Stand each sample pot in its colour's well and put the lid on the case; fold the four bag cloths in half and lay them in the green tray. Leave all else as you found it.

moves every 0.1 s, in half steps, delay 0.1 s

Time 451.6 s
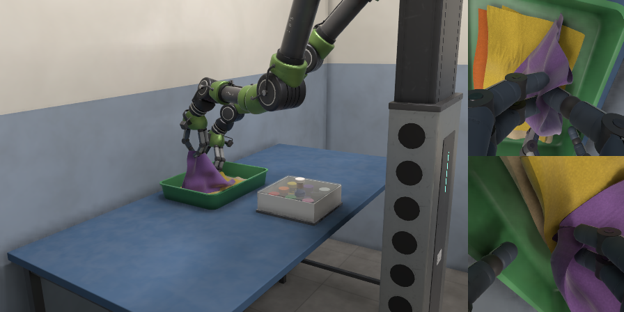C515 R472621670478593472567494426050t500466646i512533647m488533647e561519642 L464596636496600503414495550000t500506643i512494645m488494645e531535555

R502500499
R503496500
R506492501
R508486501
R513478501504498502500
R517470500511496505500
R520468500512494503500
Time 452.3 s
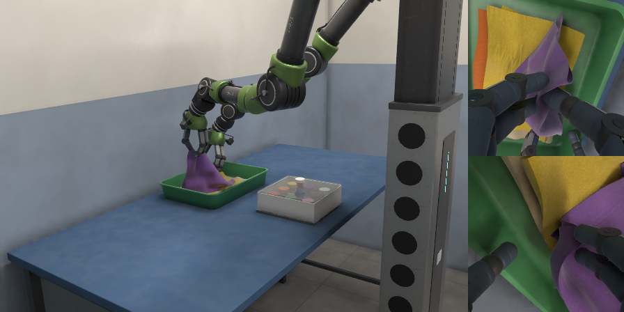C515 R473618671478593472567494426050t500466646i512533647m488533647e565523641 L464596636496600503414495550000t500506643i512494645m488494645e531535555

R519470499510496503500
R517476500
R514482499
hold
hold
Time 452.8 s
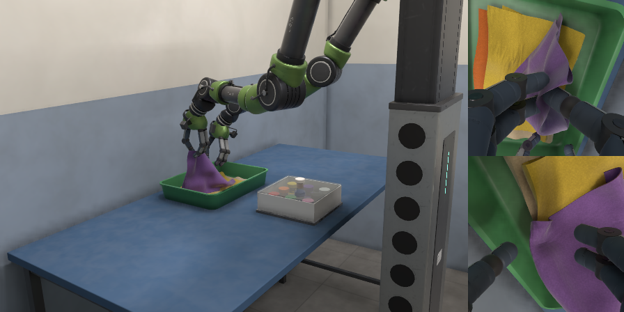C515 R477612671476595478569500427050t500466646i512533647m488533647e576530636 L464596636496600503414495550000t500506643i512494645m488494645e531535555

R502498499
hold
hold
hold
R505504496502500499500
R511506495505498496500
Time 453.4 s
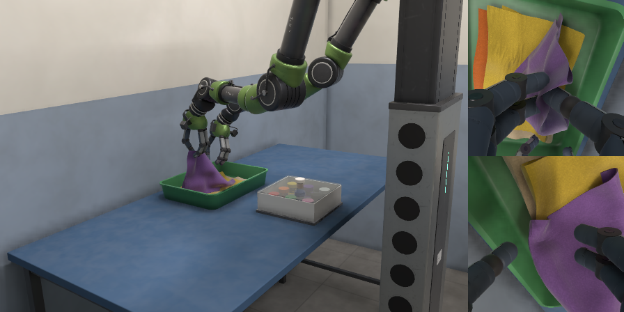C515 R477611671476595477569500427050t500466646i512533647m488533647e576530635 L464596636496600503414495550000t500506643i512494645m488494645e531535555

R515506494506498495500
R517508493508498494500
R518508491508498494500
R517508493508496494500
R515506494509496496500
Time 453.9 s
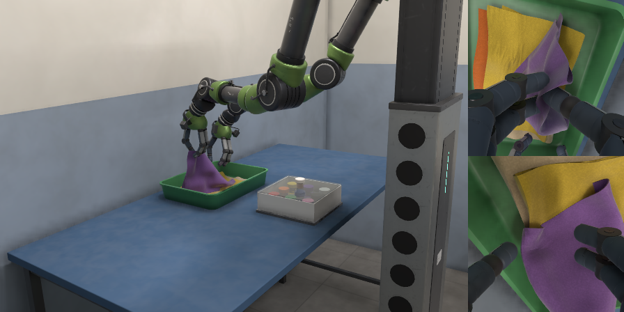C515 R480613670480596482570501428050t500466646i512533647m488533647e578531634 L464596636496600503414495550000t500506643i512494645m488494645e531535555

R514506492509498496500
R511504495505498496500
hold
R502502499
hold
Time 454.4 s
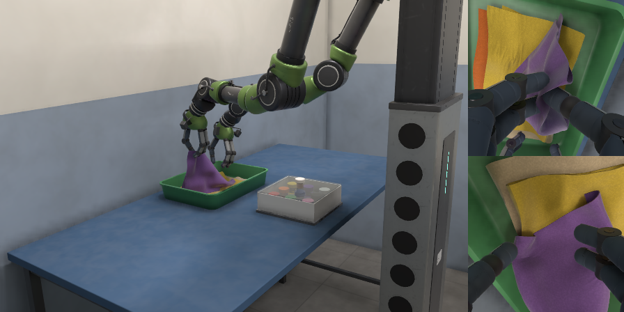C515 R483614669483598486571502430050t500466646i512533647m488533647e580532632 L464596636496600503414495550000t500506643i512494645m488494645e531535555

hold
R513488501498504504500 L504484499501500502500
R527476503493508508500 L509468498502500503500
R538466504490510510500 L512454499504500505500
R544460505487510509500 L514448499504498505500
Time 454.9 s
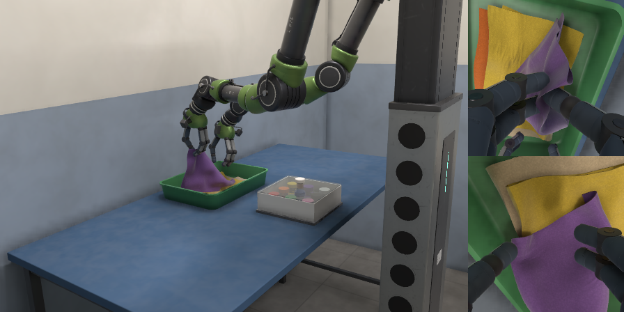C515 R485611670481597484569502428050t500466646i512533647m488533647e585535631 L464592636495600504414493550000t500506643i512494645m488494645e532536553

R546458506485512511500 L513444501505498506500
R545458504485512511500 L513442501505498506500
R545462504487512512500 L513444501505500506500
R544462500488512514500 L514444499504500505500
R546466496488512514500 L514444499504500505500
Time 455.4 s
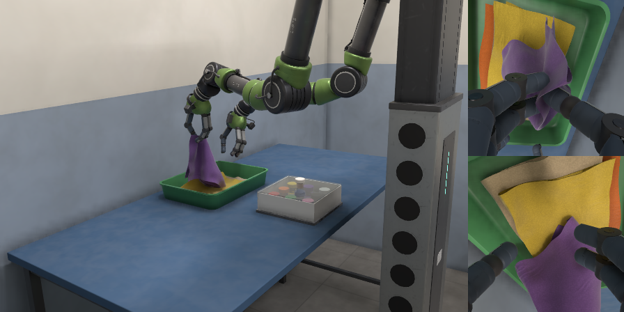C515 R494603671472593477563500422050t500466646i512533647m488533647e595538628 L467581636491599507414488549000t500506643i512494645m488494645e534536552

R546468491488512514500 L516442498505498506500
R547474486491512514500 L518444497505498506500
R547476483491514514500 L518446494505498506500
R549478479492514516500 L521448492505500506500
R548480477492514516500 L525448489505500506500
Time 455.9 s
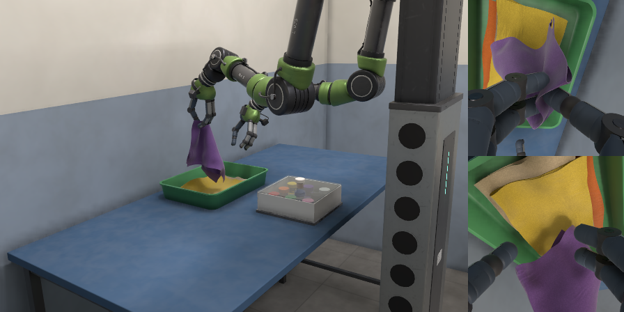C515 R503596669460587473555500417050t500466646i512533647m488533647e608540622 L470569636486598510414483548000t500506643i512494645m488494645e537537550

R548480477492514516500 L526448488505500506500
R548480477492512516500 L528450487505498506500
R547480476492512516500 L528450487506498508500
R548480477492514516500 L528450487506498508500
R547480476492514516500 L529450486506498508500
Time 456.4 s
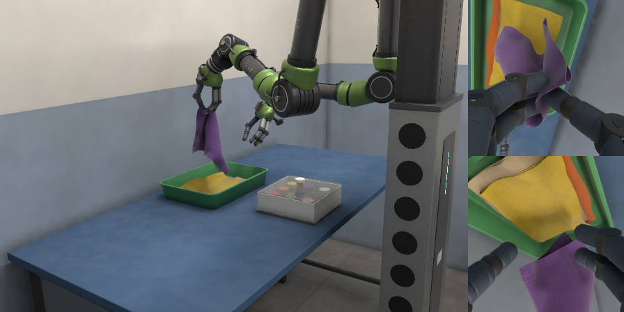C515 R513591664447580473546501411050t500466646i512533647m488533647e621541613 L475557634480597514415476546000t500506643i512494645m488494645e540538547

R545482477492512516500 L527452485505500506500
R540484480492510513500 L523460488504500505500
R531488485494510512500 L518468491504500505500
R518494491 L512482493
R509498496
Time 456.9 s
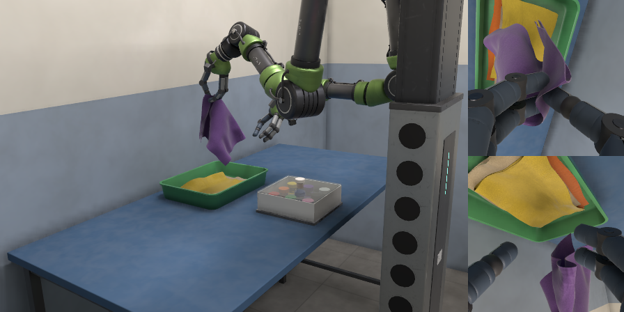C515 R523586659435571474537500407050t500466646i512533647m488533647e632539603 L480546631475595518416469545000t500506643i512494645m488494645e542539544

hold
hold
hold
hold
hold
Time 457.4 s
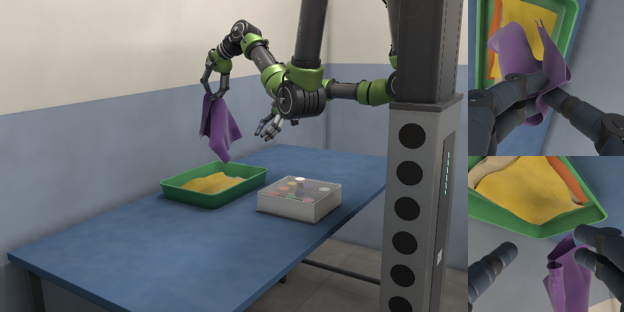C515 R523586659434571474537500407050t500466646i512533647m488533647e632538602 L481546631475595518416469545000t500506643i512494645m488494645e542539544

hold
hold
hold
hold
hold
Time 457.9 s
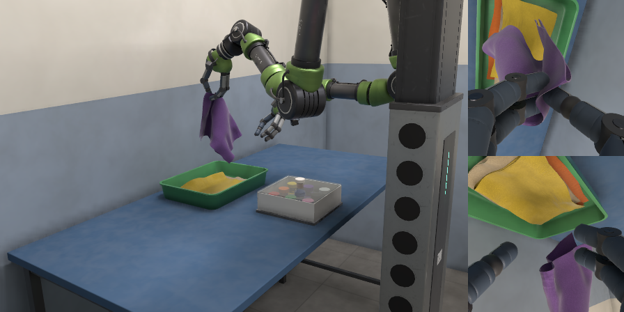C515 R523586659434571474537500407050t500466646i512533647m488533647e632538603 L481546631475595518416469545000t500506643i512494645m488494645e542539544

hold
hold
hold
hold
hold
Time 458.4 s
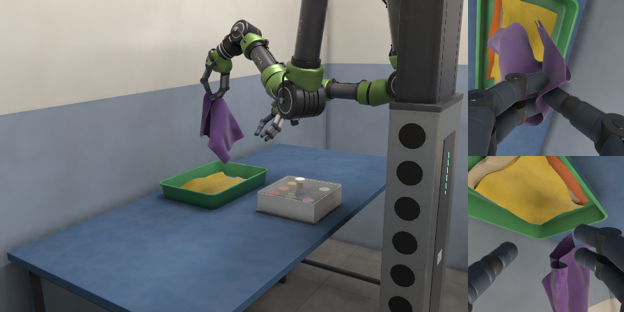C515 R523586659434571474537500407050t500466646i512533647m488533647e632538603 L481546631475595518416469545000t500506643i512494645m488494645e542539544

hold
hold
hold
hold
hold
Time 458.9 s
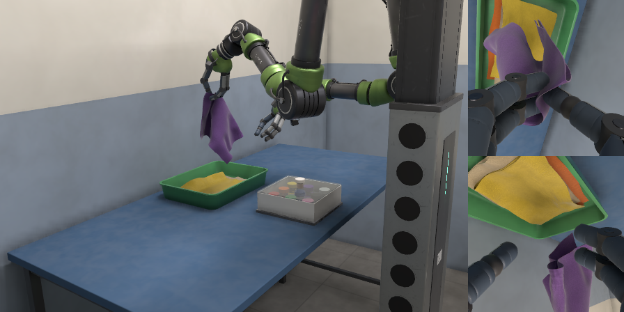C515 R523586659434571474537500407050t500466646i512533647m488533647e632538603 L481546631475595518416469545000t500506643i512494645m488494645e542539544

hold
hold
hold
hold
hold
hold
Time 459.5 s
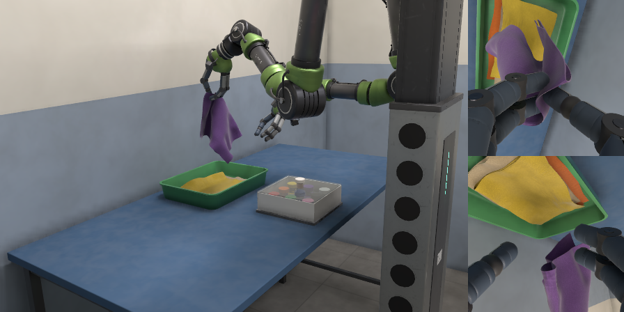C515 R523586659434571474537500407050t500466646i512533647m488533647e632538603 L481546631475595518416469545000t500506643i512494645m488494645e542539544

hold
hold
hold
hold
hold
